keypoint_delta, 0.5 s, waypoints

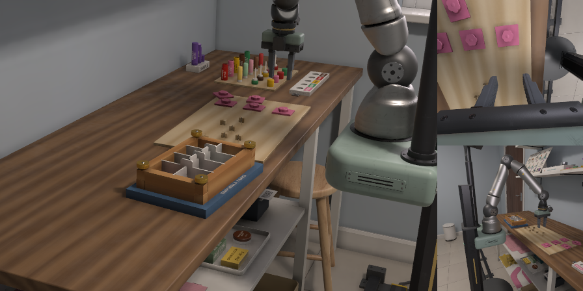R 194 496 1889, 0 100 0, 93 0 -37, 42. Base. Camera 639, 1 36 93, 100 -4 0

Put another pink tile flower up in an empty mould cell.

R523561560501501499502501501
